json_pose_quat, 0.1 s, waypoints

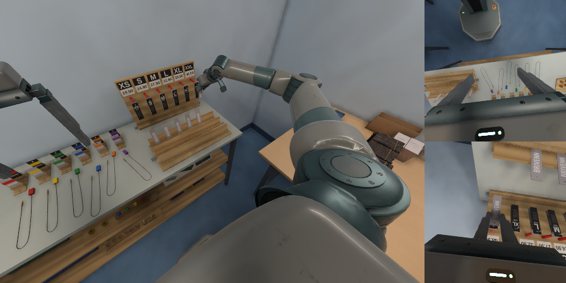R 810 -474 181, 71 0 -71, 1 100 0, 27. L 473 130 373, 0 0 -100, 0 100 0, 128. Base. Camera 118 -48 620, 53 -39 -75, -60 -80 0
{"right": {"position": [0.810, -0.474, 0.181], "rotation": [0.382, 0.004, 0.924, 0.001], "gripper": 0.027}, "left": {"position": [0.473, 0.130, 0.373], "rotation": [0.001, 0.000, -1.000, -0.001], "gripper": 0.128}, "base": [0.000, 0.000, 0.000]}

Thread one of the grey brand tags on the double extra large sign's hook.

{"right": {"position": [0.824, -0.475, 0.181], "rotation": [0.380, 0.004, 0.925, -0.001], "gripper": 0.024}, "left": {"position": [0.473, 0.131, 0.373], "rotation": [0.001, 0.000, -1.000, 0.000]}}
